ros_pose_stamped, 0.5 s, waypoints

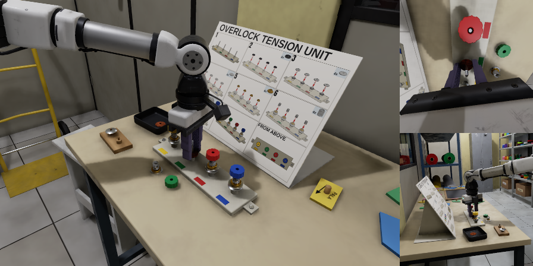R 794 71 39, 0 -1 -100, -95 -32 1, 29. Camera 478 -341 417, 54 65 -54, 78 -62 3
pose: {position: {x: 0.7944, y: 0.0710, z: 0.0385}, orientation: {x: 0.813, y: -0.582, z: 0.001, w: 0.005}}
gripper: {position: 0.0287}

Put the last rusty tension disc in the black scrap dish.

pose: {position: {x: 0.7945, y: 0.0720, z: 0.0493}, orientation: {x: 0.813, y: -0.582, z: 0.002, w: 0.005}}
gripper: {position: 0.0246}
